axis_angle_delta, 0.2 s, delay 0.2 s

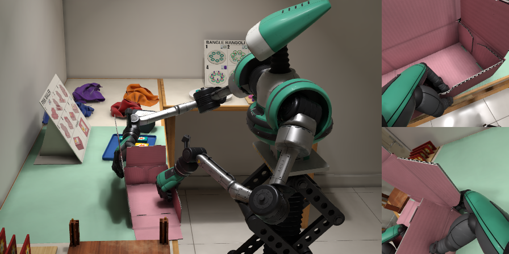R 519 -128 884, -42 84 -34, 89 32 -31, 89, tips 15 -5 124, 21 99 125, 4 99 125, -12 99 122, -28 99 105. L 399 -13 825, -19 -40 -90, -98 9 16, 0, tips 15 -34 123, 20 -47 124, 4 -47 123, -12 -46 120, -28 -49 109. Base. Camera 627 1631 1688, -17 -92 -35, -99 17 3

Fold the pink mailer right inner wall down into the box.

right position: -0.7 0.2 0.0; rotation: -0.07 0.54 -0.84 6.2; gripper: 8.8; thumb: 0.1 0.0 0.0; index: 0.0 0.0 0.0; middle: 0.1 -0.2 0.0; ring: 0.0 0.0 0.0
left position: -0.2 0.0 -0.5; rotation: 0.43 0.87 0.23 0.6; gripper: 0.0; thumb: 0.2 -3.0 -1.4; index: 0.0 1.4 -0.7; middle: 0.1 1.1 -0.7; ring: 0.1 0.2 -0.1; little: 0.0 -0.1 0.0
base: 0.0 0.0 0.0
